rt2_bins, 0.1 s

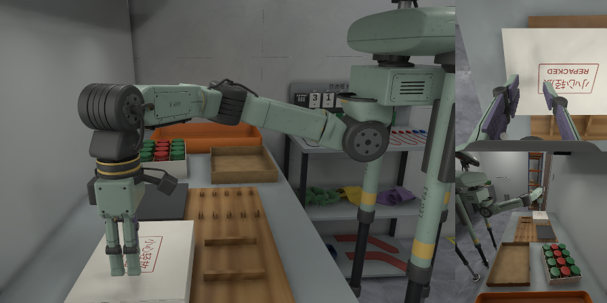R 749 324 117, 0 0 -100, -2 -100 0, 40. Base. Camera 610 796 440, -5 -95 -30, -100 6 -1

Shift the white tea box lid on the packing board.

0 128 132 124 128 128 128 170 128 128 128
